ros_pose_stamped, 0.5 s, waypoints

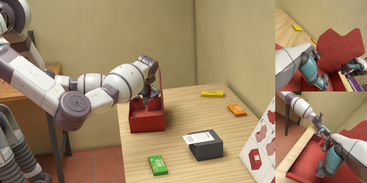R 635 117 123, 0 2 -100, 3 100 2, 25, tips 24 27 133, 25 90 135, 8 54 93. L 646 271 84, 12 -99 -11, -99 -12 3, 45, tips 27 -9 138, 24 -94 138, 9 -54 93. Base. Camera 641 -1610 823, -2 94 -35, 100 -1 -8
right_pose: {position: {x: 0.6350, y: 0.1173, z: 0.1233}, orientation: {x: 0.017, y: 1.000, z: 0.008, w: 0.001}}
right_gripper: {position: 0.0253}
right_thumb: {thumb_x: 0.0245, thumb_y: 0.0266, thumb_z: 0.1328}
right_index: {index_x: 0.0248, index_y: 0.0902, index_z: 0.1350}
right_middle: {middle_x: 0.0084, middle_y: 0.0543, middle_z: 0.0929}
left_pose: {position: {x: 0.6462, y: 0.2706, z: 0.0839}, orientation: {x: 0.564, y: -0.486, z: 0.492, w: 0.452}}
left_gripper: {position: 0.0447}
left_thumb: {thumb_x: 0.0273, thumb_y: -0.0093, thumb_z: 0.1376}
left_index: {index_x: 0.0237, index_y: -0.0944, index_z: 0.1383}
left_middle: {middle_x: 0.0085, middle_y: -0.0544, middle_z: 0.0927}
base: {forward: 0.0000, left: 0.0000, turn_left: 0.000}

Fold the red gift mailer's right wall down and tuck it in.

right_pose: {position: {x: 0.6378, y: 0.1222, z: 0.0451}, orientation: {x: 0.017, y: 1.000, z: 0.008, w: -0.001}}
right_gripper: {position: 0.0249}
right_thumb: {thumb_x: 0.0240, thumb_y: 0.0271, thumb_z: 0.1328}
right_middle: {middle_x: 0.0084, middle_y: 0.0546, middle_z: 0.0925}
left_pose: {position: {x: 0.6432, y: 0.2673, z: 0.1119}, orientation: {x: 0.565, y: -0.481, z: 0.492, w: 0.455}}
left_gripper: {position: 0.0274}
left_thumb: {thumb_x: 0.0242, thumb_y: -0.0270, thumb_z: 0.1351}
left_index: {index_x: 0.0246, index_y: -0.0894, index_z: 0.1371}
left_middle: {middle_x: 0.0086, middle_y: -0.0544, middle_z: 0.0897}
